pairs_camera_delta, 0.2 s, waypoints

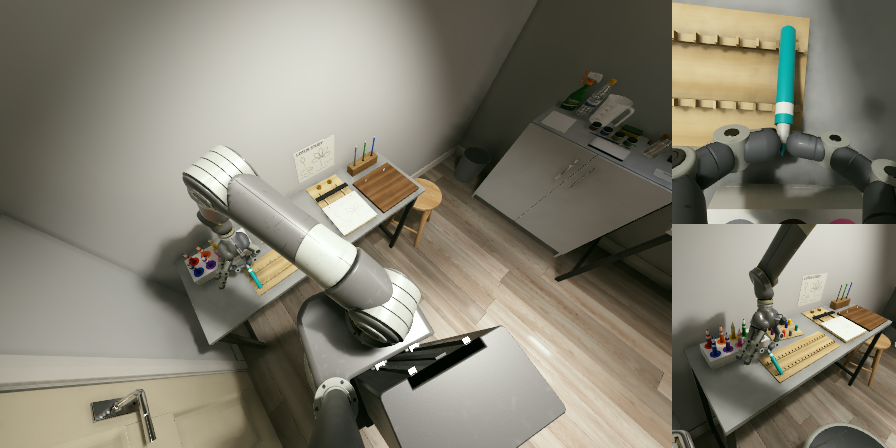R -372 174 935, 13 75 65, -77 49 -41, 4, tips 0 -15 158, 30 115 165, 0 12 160, -30 114 166. Base. Camera 1703, 0 -53 -85

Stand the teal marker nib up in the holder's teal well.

position x=+8 y=-12 z=-31 rotation rx=+2.0 ry=-1.4 rz=+1.5 grip=-3 thumb thumb_x=+0 thumb_y=+3 thumb_z=-2 index index_x=+0 index_y=-6 index_z=+4 middle middle_x=+0 middle_y=-4 middle_z=-2 ring ring_x=+0 ring_y=+1 ring_z=-1 | base forward=+0 left=+0 turn_left=+0.0
